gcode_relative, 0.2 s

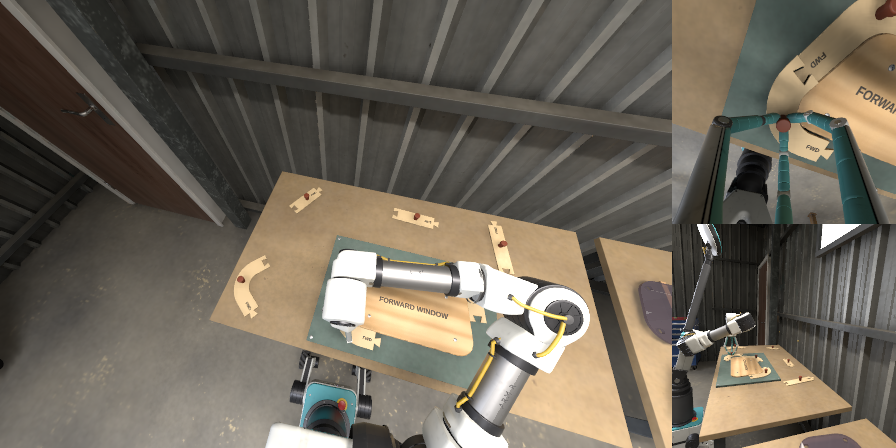R 378 -6 897, 1 -4 -100, -18 -98 3, 11, tips 0 -13 198, 9 5 198, -10 6 198. Base. Camera 302 6 1633, 47 8 -88, 17 -99 0

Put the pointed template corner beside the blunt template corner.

G91 G1 X0.1 Y-1.0 Z-6.3 A-0.3 B-0.1 C0.0 S0.0
